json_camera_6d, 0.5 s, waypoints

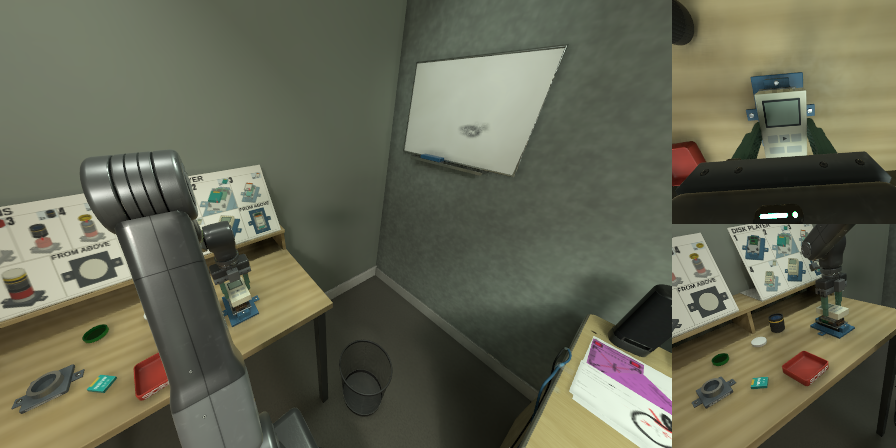R -338 226 768, 0 86 51, 81 -30 50, 59. Camera 659, 0 -86 -51
{"arm": {"position": [-0.338, 0.226, 0.768], "rotation": [-0.586, -0.412, 0.698, 0.811, -0.297, 0.504], "gripper": 0.059}}

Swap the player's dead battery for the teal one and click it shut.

{"arm": {"position": [-0.284, 0.195, 0.834], "rotation": [-0.585, -0.412, 0.699, 0.811, -0.297, 0.504], "gripper": 0.048}}
